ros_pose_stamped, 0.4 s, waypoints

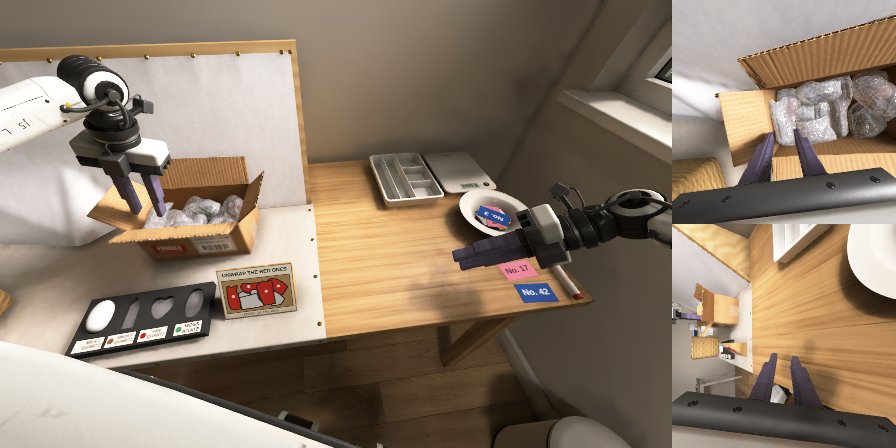R 503 -162 82, -9 76 -64, 8 -64 -77, 25. L 421 523 138, -7 22 -97, 32 -92 -23, 37. Base. Head 15 48. Camera 146 20 524, 65 17 -74, 26 -97 0
right_pose: {position: {x: 0.5025, y: -0.1616, z: 0.0824}, orientation: {x: -0.905, y: -0.055, z: 0.026, w: 0.422}}
right_gripper: {position: 0.0253}
left_pose: {position: {x: 0.4207, y: 0.5229, z: 0.1384}, orientation: {x: -0.979, y: -0.165, z: 0.017, w: 0.117}}
left_gripper: {position: 0.0366}
base: {forward: 0.0000, left: 0.0000, turn_left: 0.000}
head: {pan: 0.261, tilt: 0.837}

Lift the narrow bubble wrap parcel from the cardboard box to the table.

right_pose: {position: {x: 0.5026, y: -0.1615, z: 0.0824}, orientation: {x: -0.905, y: -0.055, z: 0.026, w: 0.422}}
left_pose: {position: {x: 0.4205, y: 0.5244, z: 0.1030}, orientation: {x: -0.975, y: -0.153, z: 0.025, w: 0.158}}
